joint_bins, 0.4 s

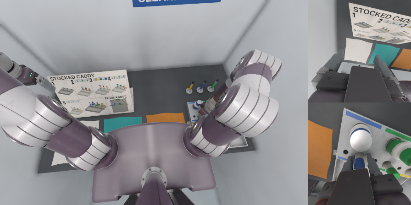R joints 40 12 77 90 15 2 -84, 239 -335 56, 0 1 -100, 50 -87 -1, 44. L joints 45 26 -7 109 0 52 -45, 336 463 342, 0 0 -100, 0 -100 0, 94. Torso joints 802. Base. Head -6 66. Camera 1 -6 855, 40 -4 -91, -10 -100 0

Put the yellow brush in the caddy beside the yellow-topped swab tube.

128 124 117 142 126 128 130 119 128 128 128 128 128 128 128 255 128 128 128 128 128 128
